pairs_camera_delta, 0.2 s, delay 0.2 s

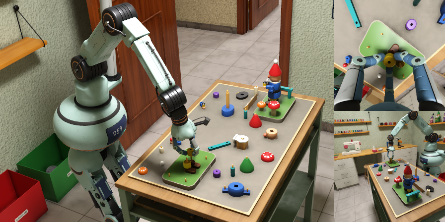R 89 149 1724, 27 76 59, -40 64 -65, 24, tips 0 -20 146, 18 10 146, -17 10 146. Base. Camera 1126, -9 -85 -52

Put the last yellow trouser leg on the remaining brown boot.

position x=+2 y=+24 z=+14 rotation rx=+0.0 ry=+0.1 rz=+0.0 grip=-15 thumb thumb_x=+0 thumb_y=+10 thumb_z=-5 index index_x=-12 index_y=-8 index_z=-6 middle middle_x=+11 middle_y=-6 middle_z=-6 | base forward=+0 left=+0 turn_left=+0.0
